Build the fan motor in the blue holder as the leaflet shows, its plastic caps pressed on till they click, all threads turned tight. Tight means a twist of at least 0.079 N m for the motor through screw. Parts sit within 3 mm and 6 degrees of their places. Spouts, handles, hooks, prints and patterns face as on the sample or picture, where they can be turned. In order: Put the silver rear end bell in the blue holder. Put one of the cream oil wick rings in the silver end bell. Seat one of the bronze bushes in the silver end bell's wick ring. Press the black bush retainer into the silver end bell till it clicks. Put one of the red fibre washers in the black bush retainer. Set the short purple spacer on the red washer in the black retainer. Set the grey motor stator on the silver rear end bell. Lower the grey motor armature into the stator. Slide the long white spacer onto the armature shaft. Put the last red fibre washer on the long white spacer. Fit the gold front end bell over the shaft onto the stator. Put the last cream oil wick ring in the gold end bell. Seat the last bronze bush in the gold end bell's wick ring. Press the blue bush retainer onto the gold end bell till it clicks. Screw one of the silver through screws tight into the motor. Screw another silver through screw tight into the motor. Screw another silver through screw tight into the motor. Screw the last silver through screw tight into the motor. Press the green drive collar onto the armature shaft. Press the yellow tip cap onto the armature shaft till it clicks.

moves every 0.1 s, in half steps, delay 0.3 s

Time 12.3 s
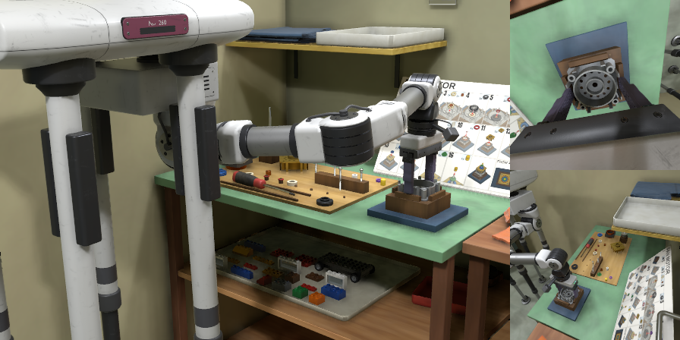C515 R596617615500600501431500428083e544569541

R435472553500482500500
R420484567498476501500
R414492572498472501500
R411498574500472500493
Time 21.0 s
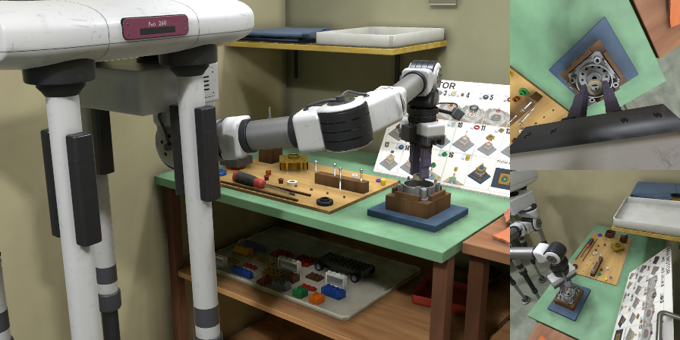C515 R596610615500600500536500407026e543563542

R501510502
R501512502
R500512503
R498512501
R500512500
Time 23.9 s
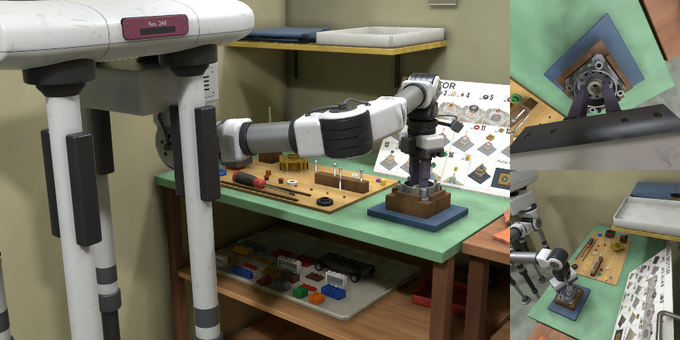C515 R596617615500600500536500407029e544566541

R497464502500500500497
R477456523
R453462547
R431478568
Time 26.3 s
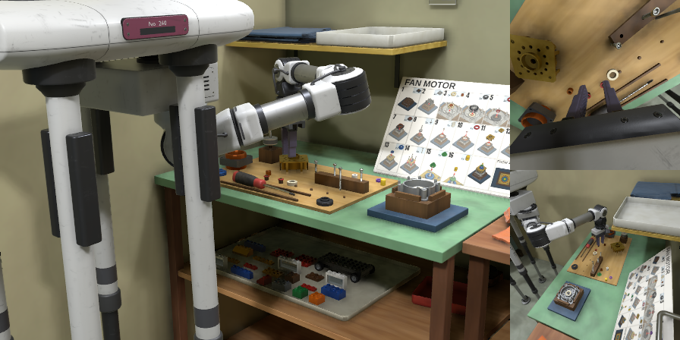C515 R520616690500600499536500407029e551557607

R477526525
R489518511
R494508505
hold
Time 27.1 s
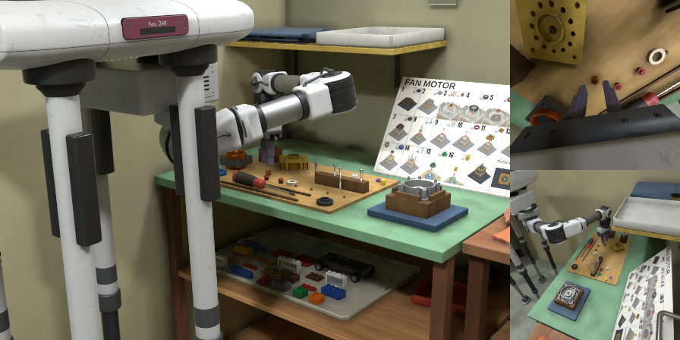C515 R509623701500600500536500407029e547560619

R504530502
R501524502
R500520500
R500514500
R500508500
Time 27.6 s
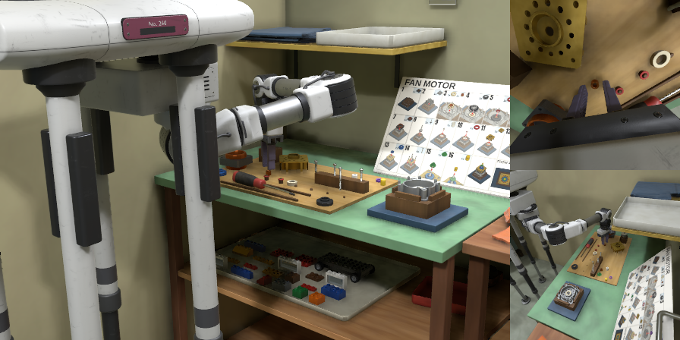C515 R509627701500600500536500407029e548562619

hold
hold
R500500500500500500471
hold
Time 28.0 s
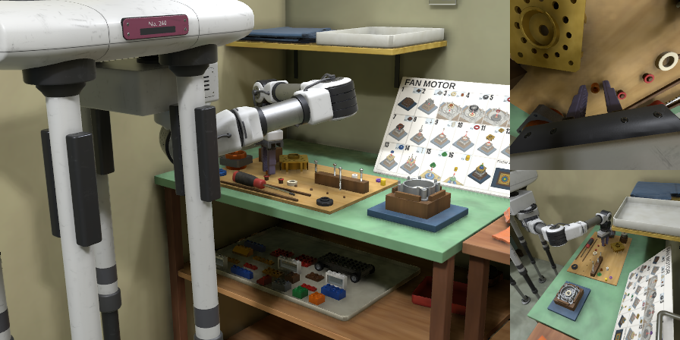C515 R509630701500600500536500407029e548563619

hold
hold
hold
hold
R502490499
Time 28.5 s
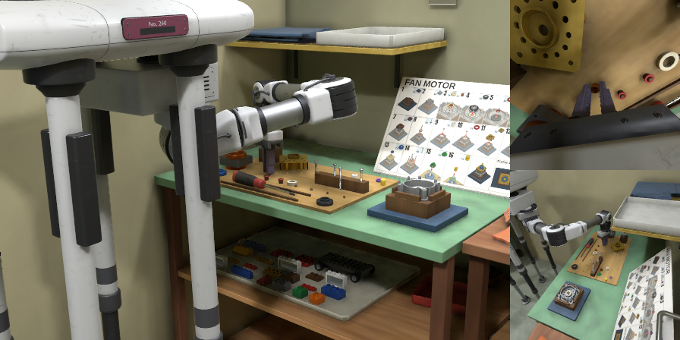C515 R509630701500600500536500407014e548564619

R502472496
R513456485
R533448467
R554446446
R567444433
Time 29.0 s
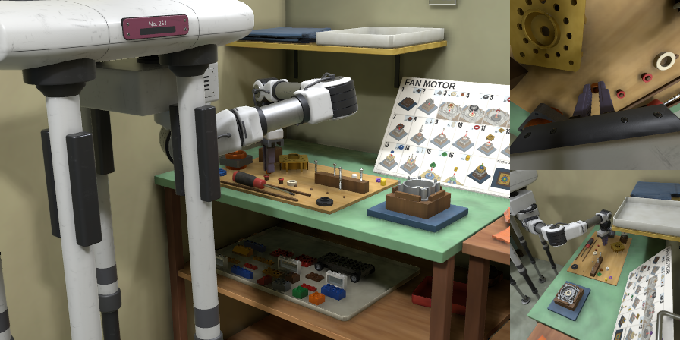C515 R509628701500600500536500407014e548562619

R574448425
R579454422
R579466419
R582476417
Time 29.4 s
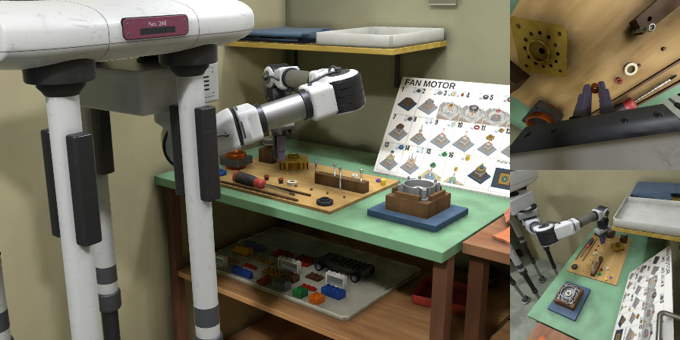C515 R519617692500600500536500407014e551557607

R582486417
R584492415
R584496415
R585496414
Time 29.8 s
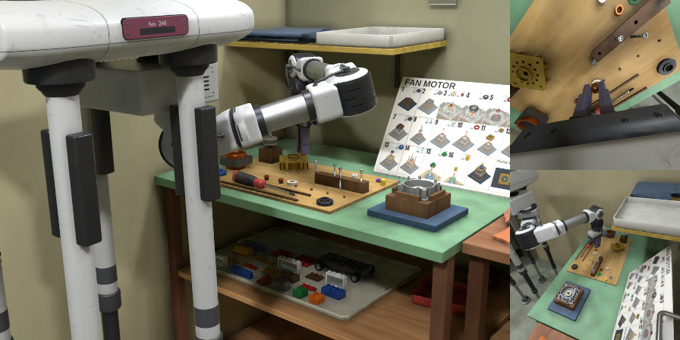C515 R535610676500600501536500407014e553555587

R585496414
R584494415498500501500
R582494417
R584494415
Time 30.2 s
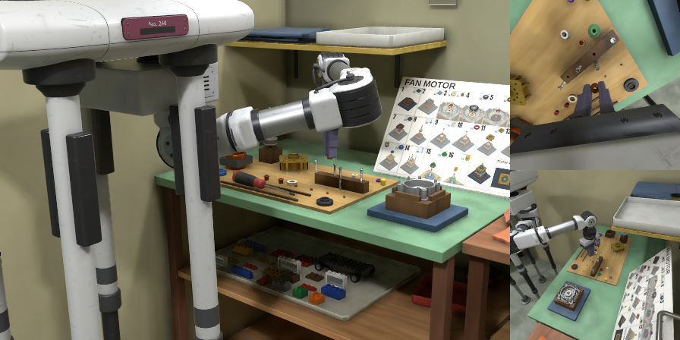C515 R551608659500600500536500407014e552557568

R584494415
R584496415
R582498417
R580502421
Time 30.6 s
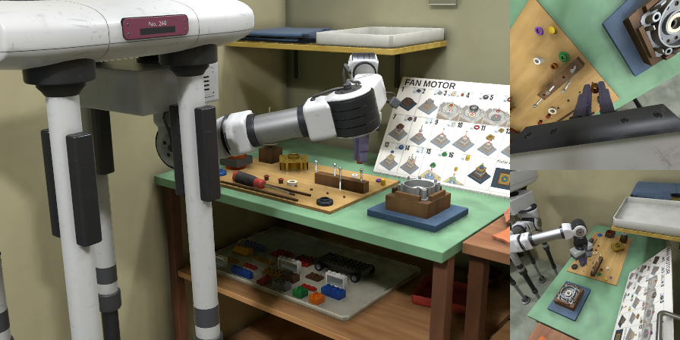C515 R571607640499600500536500407014e547560552

R573504428
R562504437
R548508451
R531516468
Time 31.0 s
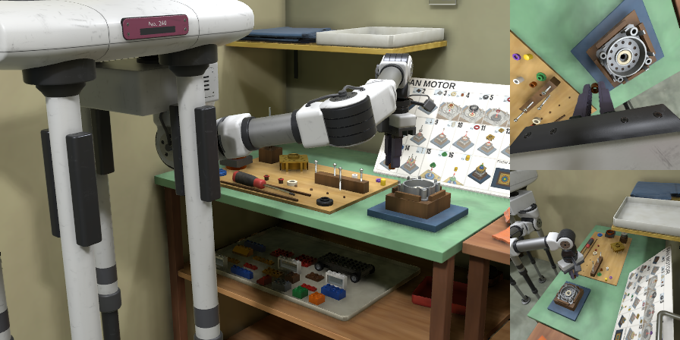C515 R587607624499600500537500407014e544562544

R518520484
hold
hold
hold
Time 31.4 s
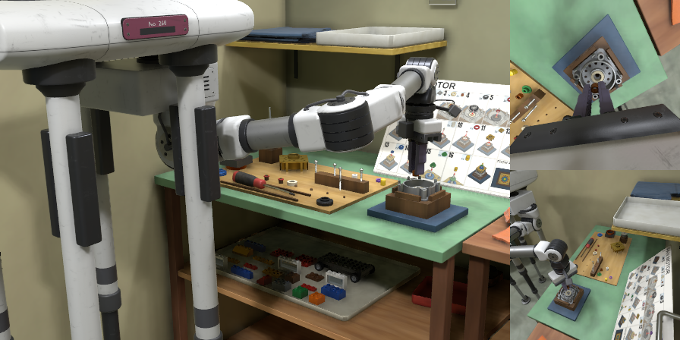C515 R595609615500600500536500407014e543563542

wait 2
R500502500
R500506500
R500510500
R501510502
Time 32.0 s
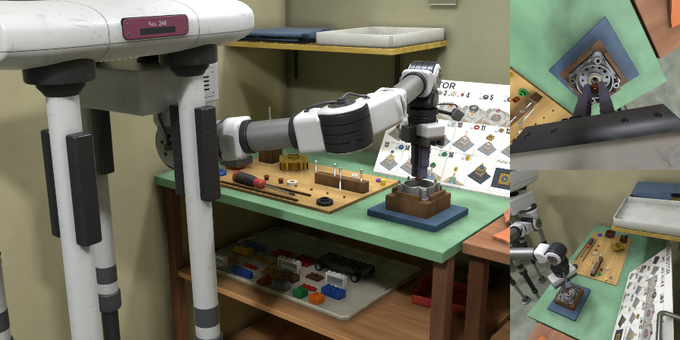C515 R596610615500600499536499407014e543563542

R501510502
R500510500
R500512500
R500510500
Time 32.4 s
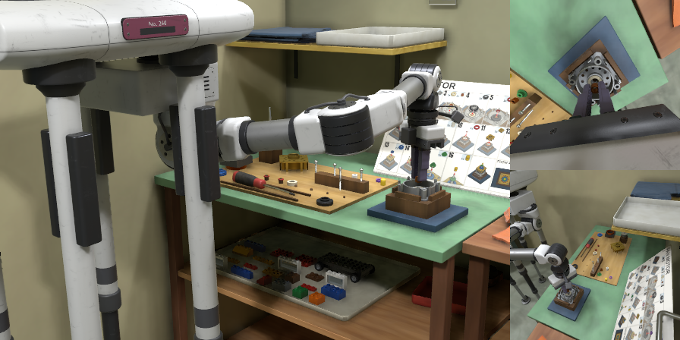C515 R596612615500600499536500407014e544564542

R500510500
R500510500
R500512500
R500512500
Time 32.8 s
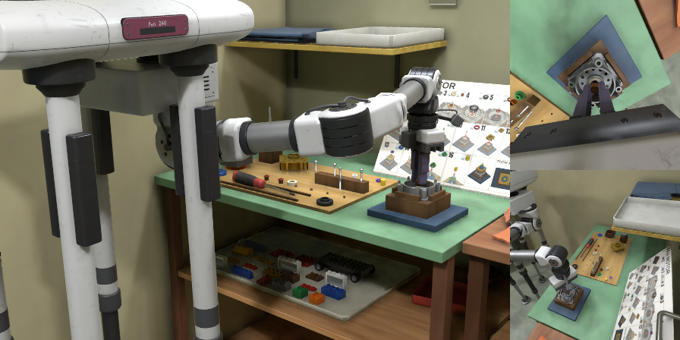C515 R596614615500600500536500407014e544565542

R500510500
R500510500
R500508500
R500500500
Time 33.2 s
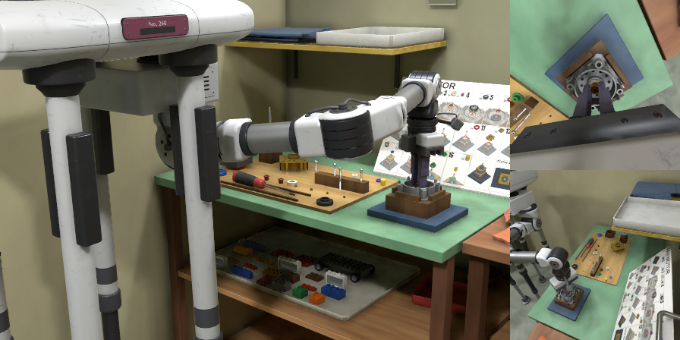C515 R596616615500600499536499407014e544567542

hold
hold
hold
hold
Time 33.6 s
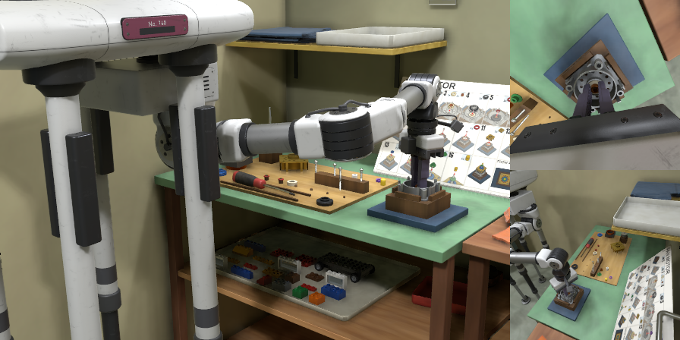C515 R596617615500600500536500407014e544567541

hold
R500500500500500500510
R500500500500500500508
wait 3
R498488501
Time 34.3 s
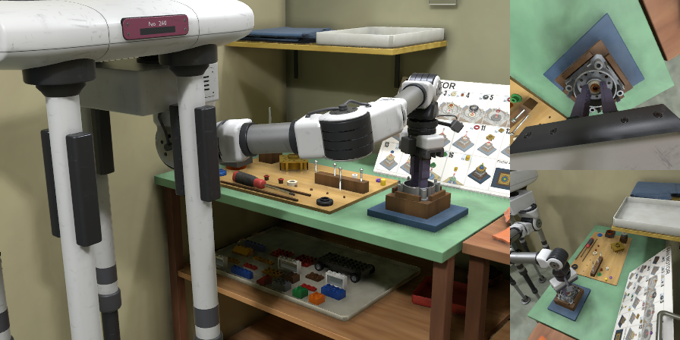C515 R596617615500600499536499407024e544567542

R498470501500500500514
R480458507
R452462517
R424474526
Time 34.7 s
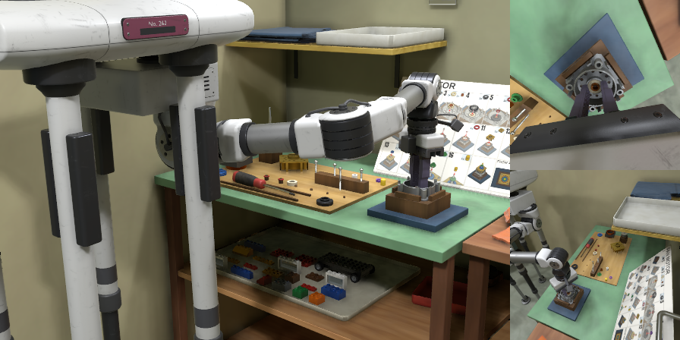C515 R596614615500600500536500407022e544566542

R408486531
R399500532
R396510535
R398522535
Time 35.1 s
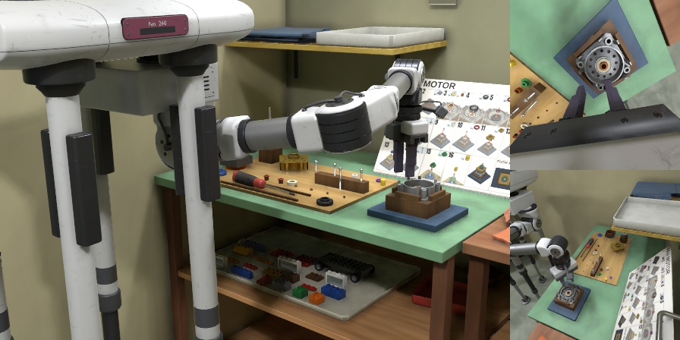C515 R586609619500600499537499407036e542563540

R401532536
R407538534
R410538531
R422536527
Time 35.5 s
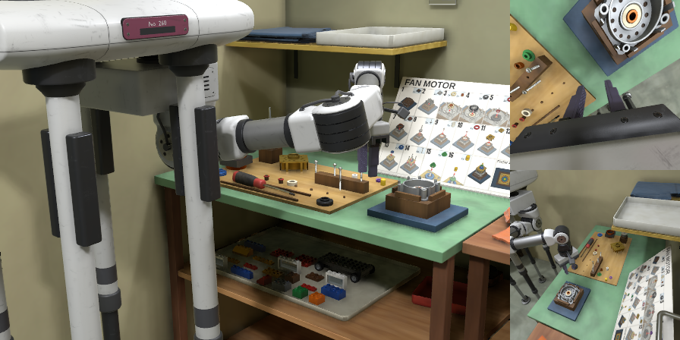C515 R563612626500600500536500407036e541562539

R434532523
R452528517
R469526512
R482520506
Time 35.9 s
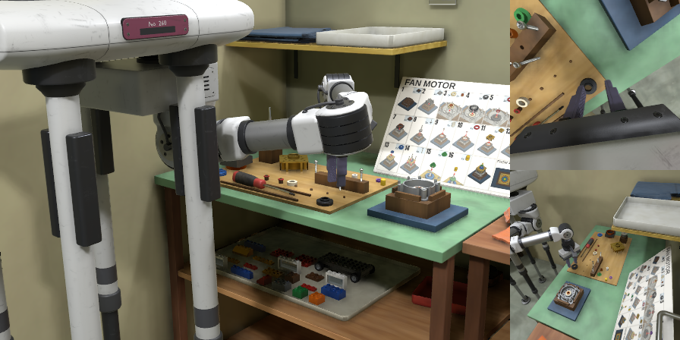C515 R548619631500600500536500407036e543564540

hold
hold
hold
R504514502
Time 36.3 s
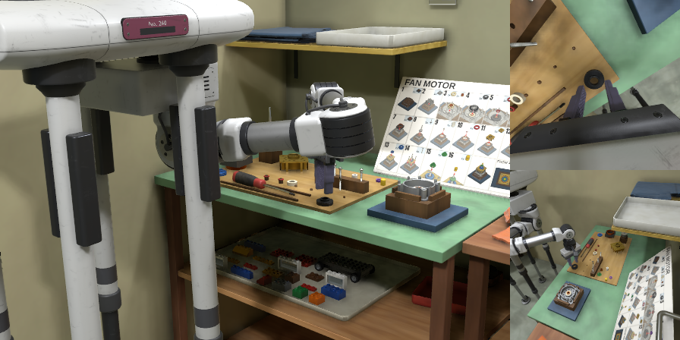C515 R542623633499600500536500407036e544565543

R508526504
R507530502
R503522500
R500512500
hold
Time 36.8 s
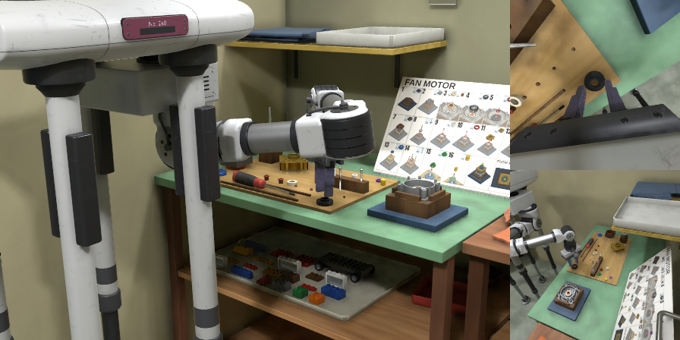C515 R543627634499600500536500407036e545567543

hold
R500500500500500500492
hold
hold
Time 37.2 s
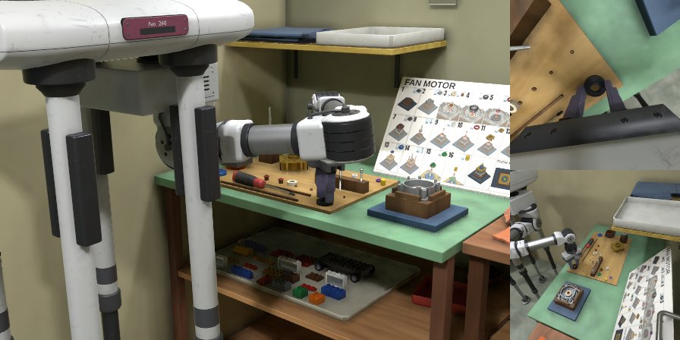C515 R543629634499600500536500407036e545568543

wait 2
R500500500500500500492
hold
R500500500500500500492
hold
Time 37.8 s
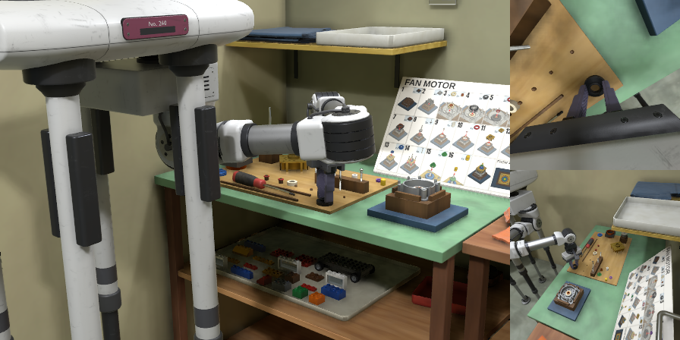C515 R543629634499600500536500407023e545568543

R500500500500500500492
R500498500
R502484499
R508468497
R527454489
R549448482
R573446474
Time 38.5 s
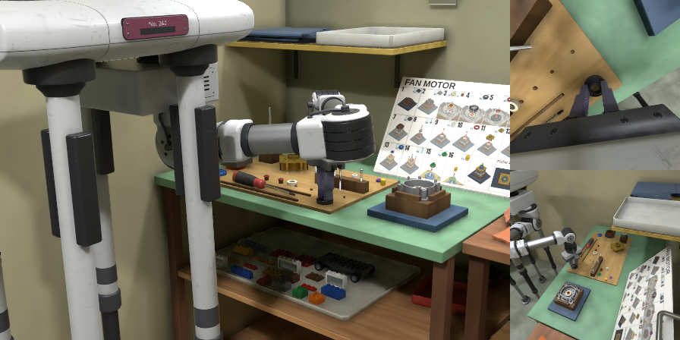C515 R543627634499600500536500407023e545568543

R585446470
R593448466
R593450466
R594456465
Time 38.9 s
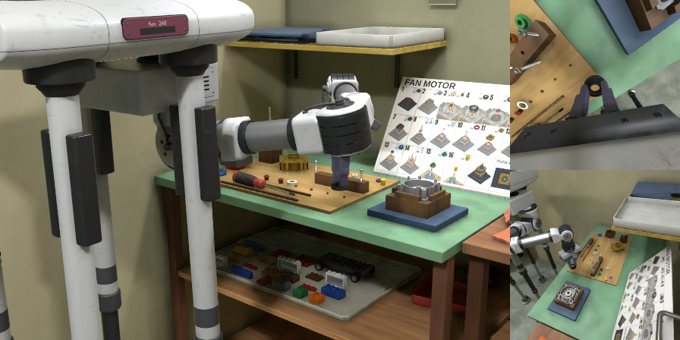C515 R557615629499600500536500407023e542563540

R596464464
R596478464
R593490466
R582500472
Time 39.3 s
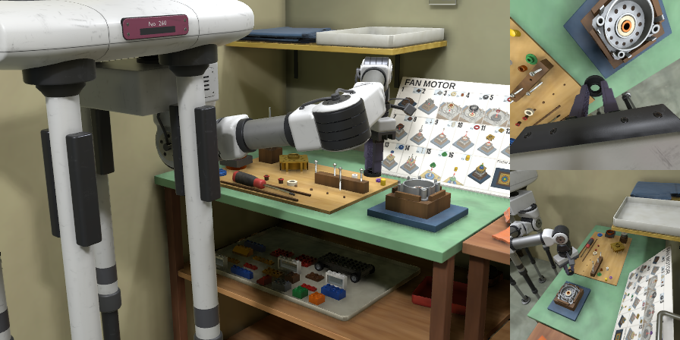C515 R576606622499600500536500407023e541561539

R567504476
R548510483
R530516490
R515514496
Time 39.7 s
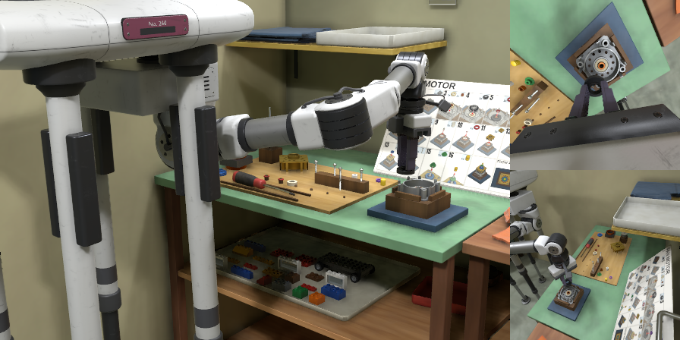C515 R591605617499600500536500407023e542561541

hold
hold
hold
R500502500
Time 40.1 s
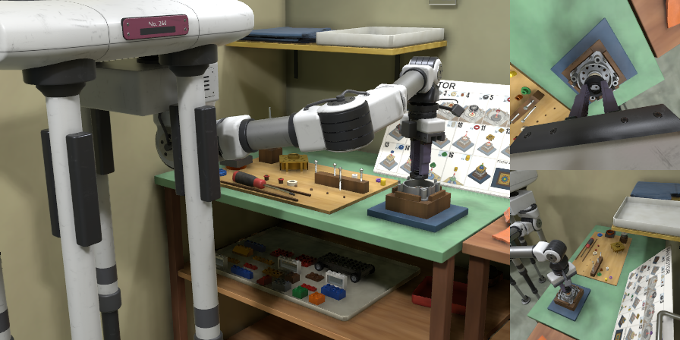C515 R596608615500600499536500407023e543562542

R500506500
R500510500
R500510500
R500510500
R500510500
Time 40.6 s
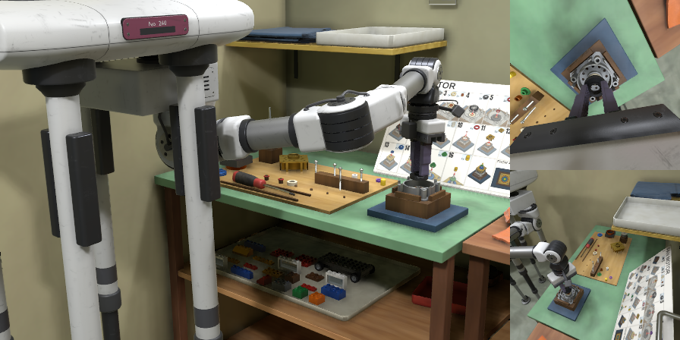C515 R596608615500600499536499407023e543563542

R500512500
R501512502
R501512502
R500510500
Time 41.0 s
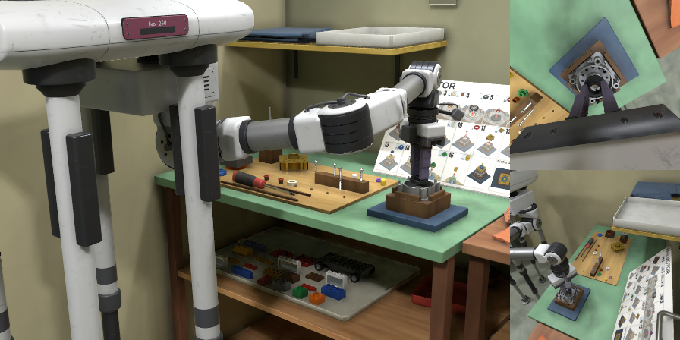C515 R596611615500600499536499407023e544564542

R500510500
R500512500
R500512500
R500512500
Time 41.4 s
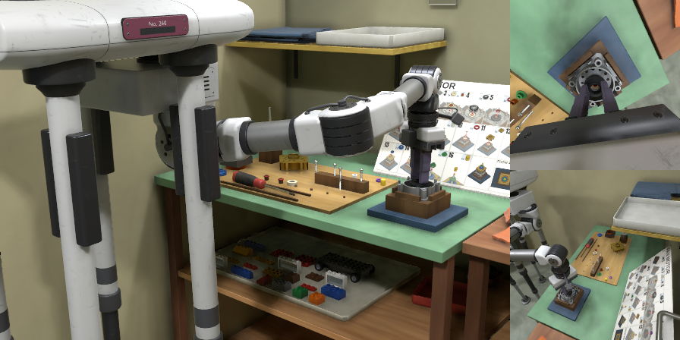C515 R597613615500600499536500407023e544565542

R500510500
R500512500
R500508500
R500500500
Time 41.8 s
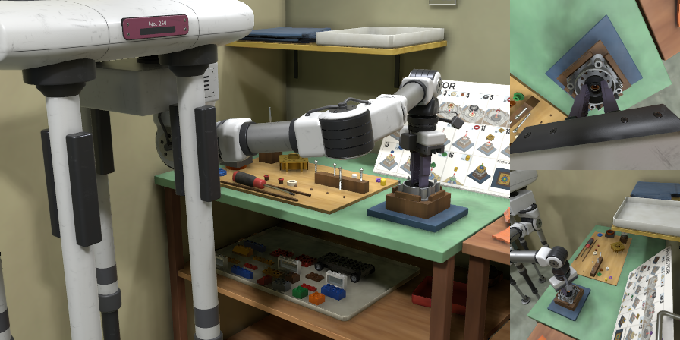C515 R597615615500600499536499407023e544566542

hold
hold
hold
hold
hold
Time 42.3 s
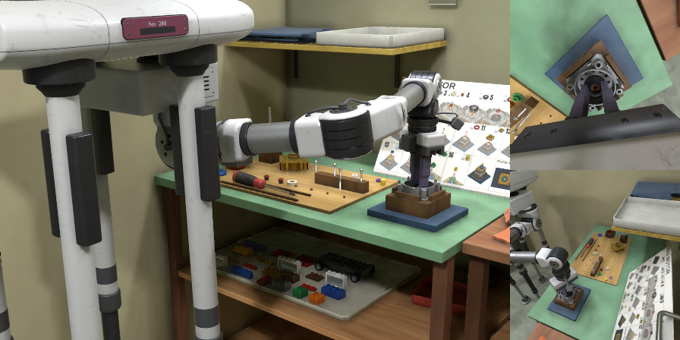C515 R597615615500600499536499407023e544566542

R500506500
R500512500
R500518500
R500524500
R500530500
R500536500
R500542500
R500546500
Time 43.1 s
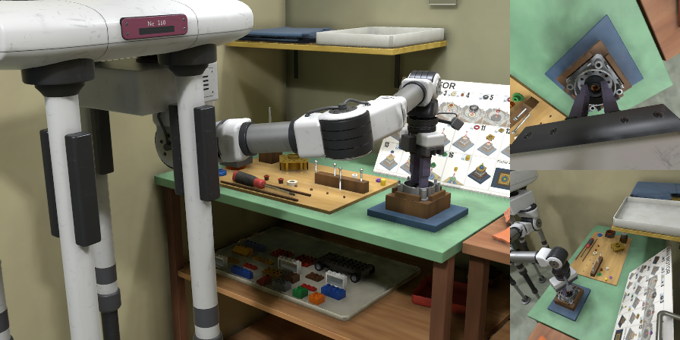C515 R597616615500600500536500407023e544566542

R500546500
hold
hold
R500522500
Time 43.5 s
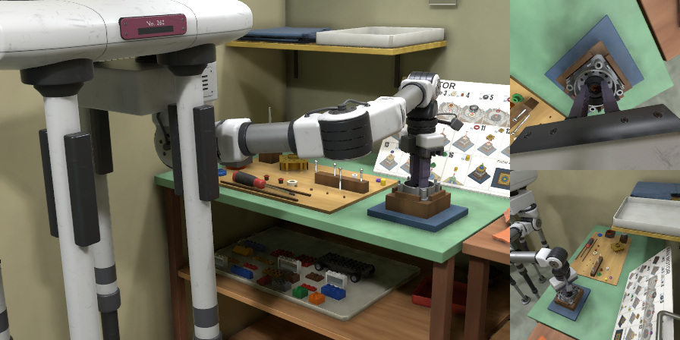C515 R597616615501600500536500407023e544567542

R500506500500500503510
R500500500500500503507
hold
hold
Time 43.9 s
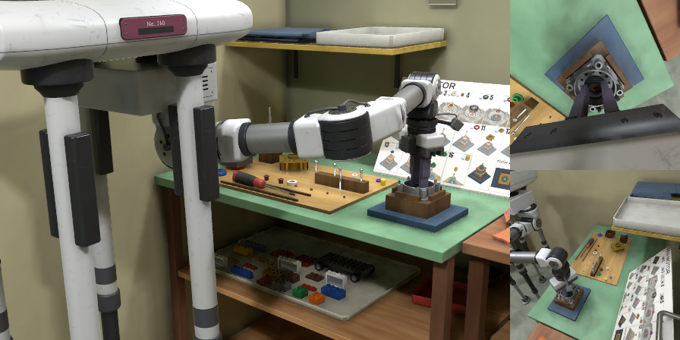C515 R597616615500600500536500407023e544567541

hold
hold
R500498500
R500480500
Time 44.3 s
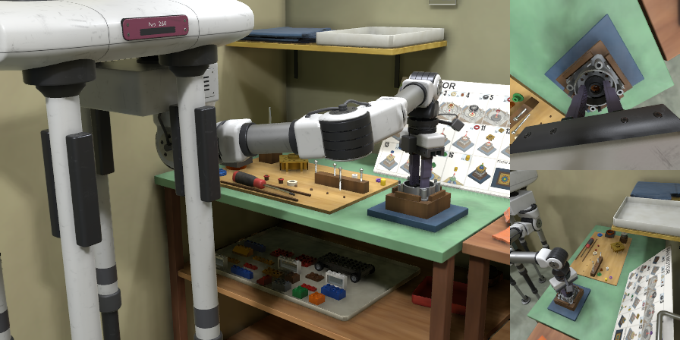C515 R597616615500600500536500407030e544567542

R497460502
R486442511
R470442523
R446464544500502500500
R425494563500506500500
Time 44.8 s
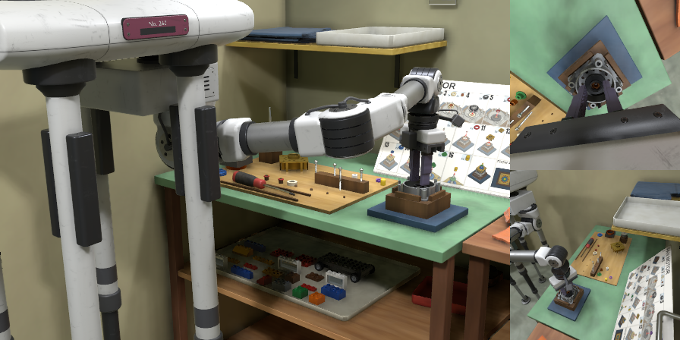C515 R596612615500600500536500407030e544565542

R415510573500508500500
R412512573500508500500
R412512573500506500500
R412514573500506500500
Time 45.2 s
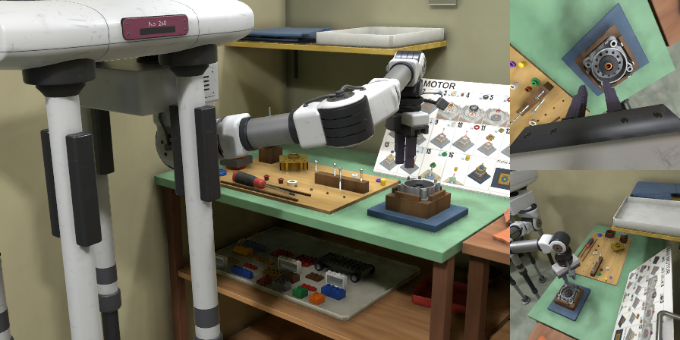C515 R585605625500600500534500406030e544560545

R413514574500506500500
R413512574500508500500
R412512573500506500500
R412512573501506502500
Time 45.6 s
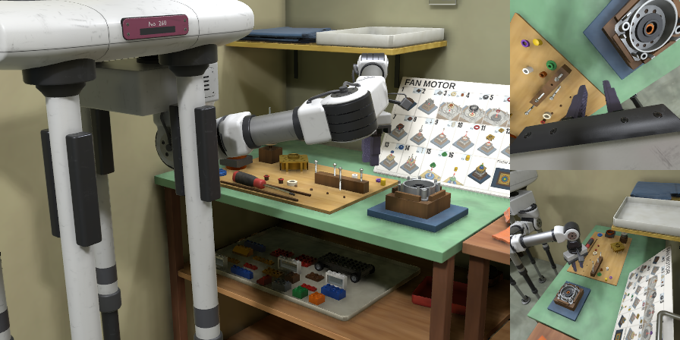C515 R569607638500600500530500405030e546559550

R412514573501506502500
R415518573500508500500
R415524573500508500500
R417528572500506500500
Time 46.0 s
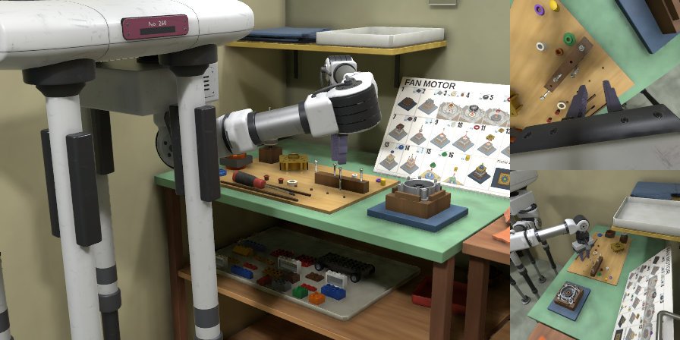C515 R551610652500600500526500403030e550557561

R420530567501506502500
R425530563500506500500
R433528554500506500500
R444524546
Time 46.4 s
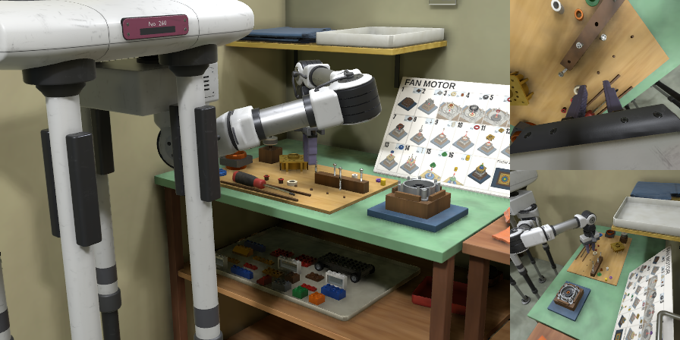C515 R534614666500600499521499402030e553556578

R462524532503502500500
R477522520
R490514510
hold
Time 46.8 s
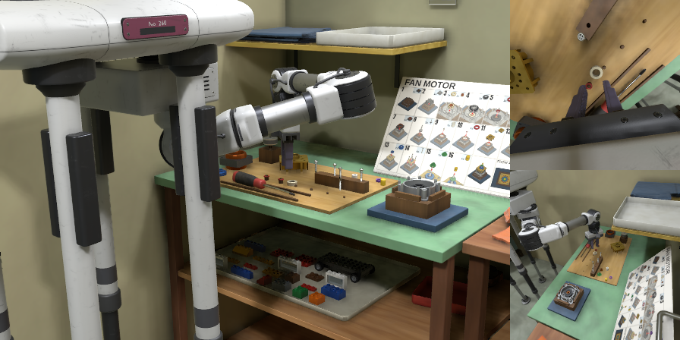C515 R519620678500600499517499401030e553558595

R500502500
hold
hold
R500516500
